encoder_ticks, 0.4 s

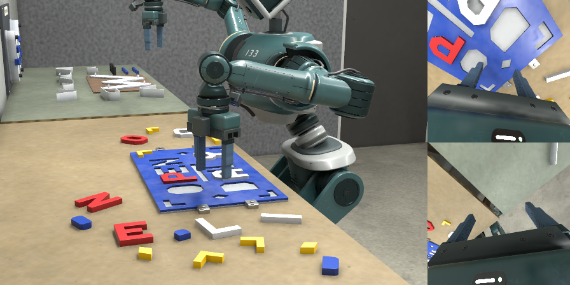R joints 21 121 -3 100 -57 103 -142, 301 -474 230, 0 0 -100, -51 -86 0, 110. L joints 130 90 -117 99 -88 103 37, 362 512 64, 0 0 -100, -47 88 0, 66. Torso joints 245. Base. Camera 683 1656 422, -26 -93 -25, -96 27 0
2284,3430,2020,3184,1403,3224,429,110,3526,3073,717,3173,1049,3215,2470,66,245,0,0,2048

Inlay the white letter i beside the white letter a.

2284,3430,2020,3185,1403,3224,430,110,3573,3160,734,3078,961,3278,2499,88,245,0,0,2048
